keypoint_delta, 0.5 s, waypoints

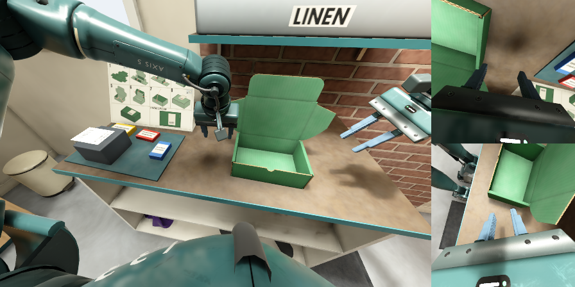R 347 240 274, -49 86 12, -26 -28 93, 32. L 7 286 364, 4 94 34, -99 0 12, 66. Base. Head 10 42. Camera 406, 0 67 74, 100 0 0

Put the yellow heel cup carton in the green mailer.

R552491511398412498473486482 L382497559469507440482506514 B500500500
